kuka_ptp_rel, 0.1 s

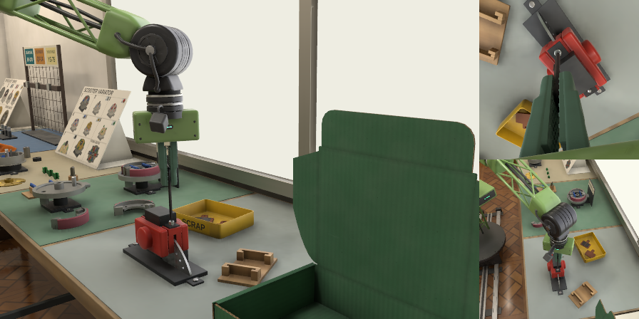R joints 5 46 67 -2 67 -118, 1027 -86 156, 1 -3 -100, -92 -40 1, 4. Torso joints 538. Base. Camera 1286 -922 395, -15 97 -21, 99 15 -2

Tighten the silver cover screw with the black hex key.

PTP_REL {A1 0.06, A2 -0.11, A3 0.25, A4 0.11, A5 -0.30, A6 -6.95}
GRIP(0.0)
